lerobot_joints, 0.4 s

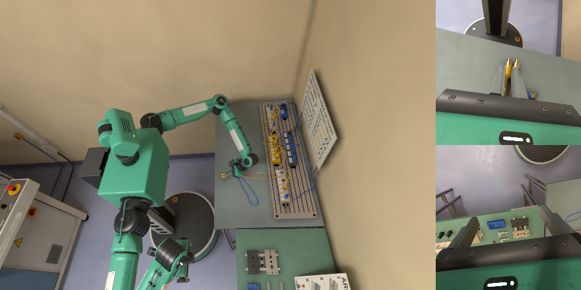R joints 97 91 -62 139 118 -112 54, 299 -387 372, 0 0 -100, 0 100 0, 110. L joints 79 30 -109 91 119 -87 59, 433 128 43, -70 -3 -71, -5 100 1, 11. Torso joints 710. Base. Camera 527 -484 1298, -10 55 -83, 99 0 -12
{"right_j1.pos": 97.4, "right_j2.pos": 90.6, "right_j3.pos": -61.6, "right_j4.pos": 139.0, "right_j5.pos": 118.4, "right_j6.pos": -112.3, "right_j7.pos": 54.2, "right_grip.pos": 100, "left_j1.pos": 78.8, "left_j2.pos": 30.0, "left_j3.pos": -108.6, "left_j4.pos": 91.5, "left_j5.pos": 119.4, "left_j6.pos": -87.5, "left_j7.pos": 58.6, "left_grip.pos": 10, "t1.pos": 709.8, "forward.pos": 0.0, "left.pos": 0.0, "turn_left.pos": 0.0}

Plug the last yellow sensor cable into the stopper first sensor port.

{"right_j1.pos": 97.4, "right_j2.pos": 90.6, "right_j3.pos": -61.6, "right_j4.pos": 139.0, "right_j5.pos": 118.4, "right_j6.pos": -112.3, "right_j7.pos": 54.2, "right_grip.pos": 100, "left_j1.pos": 77.9, "left_j2.pos": 29.4, "left_j3.pos": -108.6, "left_j4.pos": 89.3, "left_j5.pos": 119.0, "left_j6.pos": -87.7, "left_j7.pos": 57.3, "left_grip.pos": 10, "t1.pos": 709.8, "forward.pos": 0.0, "left.pos": -0.1, "turn_left.pos": 0.0}
